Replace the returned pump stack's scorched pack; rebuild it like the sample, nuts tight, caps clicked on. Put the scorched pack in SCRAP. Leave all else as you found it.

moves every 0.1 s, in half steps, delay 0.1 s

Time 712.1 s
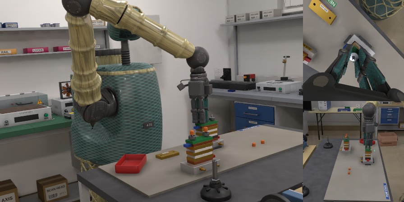C508 R542563584500600499544501590018e439447568

R500500504502390501500
R500500504502390501500e490568428
R500500504503390499500
R500500504503390499500e494564440
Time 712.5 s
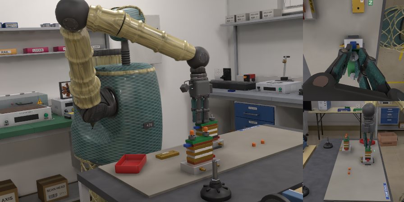C508 R542563584500600499463501593018e436460552

R500500504502390501500
R500500504502390501500e500560449
R500500504503390499500
R500502504503390499500e501558458
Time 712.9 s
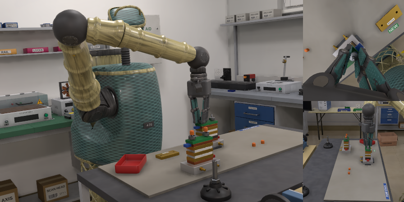C508 R542563584500600499407500536018e436473541

R500502504501390498500
R500502504501390498500e504554465
R500502504502390501500
R500502504502390501500e507552470
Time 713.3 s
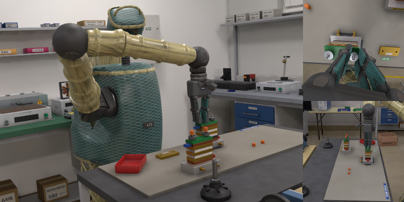C508 R542563584500600499410500456018e436484533

R500502504501394498500
R500502504503414499500e505540481
R500502504502440501500
R500502504502468501500
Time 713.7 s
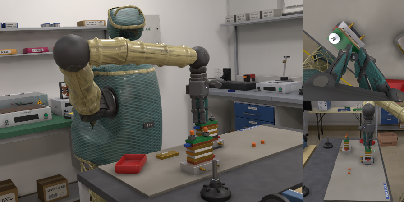C508 R543563584500600499460499408018e437493528

hold
hold
R500502504502500501519
hold
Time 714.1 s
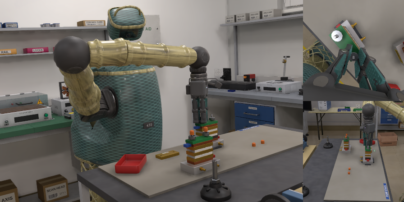C508 R543563584500600499468499405019e438495528

hold
hold
R500498500500506500500
R499498502500532500500e497492503
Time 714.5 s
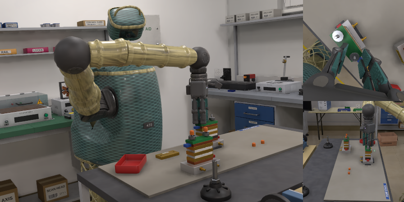C508 R543563585499600500468500405037e438495527

R499500502500562500500
R500500500500588500500e494466517
R500498500500602500500
R500498500500608500500e494454528
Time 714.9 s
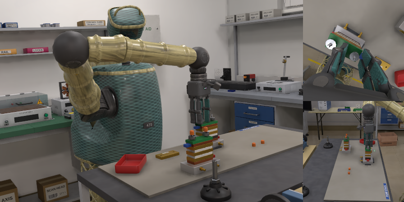C508 R542563585500600500425500434037e437490530

R500500500499608502500
R502500501499608502500e497452531
R502498501500608500500
R500498500500608500500e496450535
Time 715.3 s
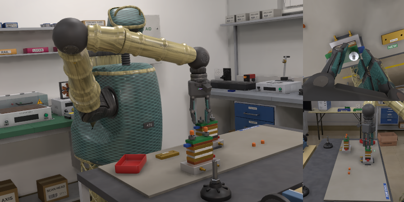C508 R543563585500600500401500511037e436480536

R499498502500608500500
R500500500500608500500e501448543
R500498500500610500500
R500498500500610500500e504444553
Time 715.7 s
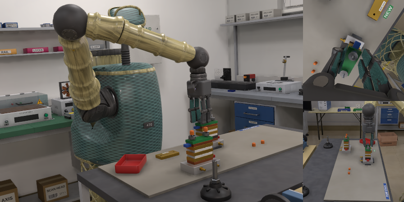C508 R542563585500600500441500580037e435468545

R502498501499608502500
R502500501501608503500e509444561
R500500500500608500500
R498498499500608500500e511442573
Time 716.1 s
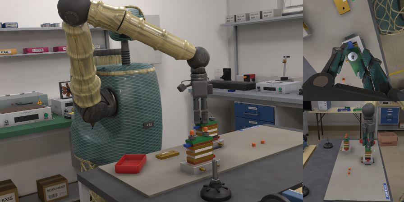C508 R543563585500600500520500598037e437455557

R499498502500608500500e515444574
R502500501500608500500
R500500500500608500500e524448590
R500498500500608500500
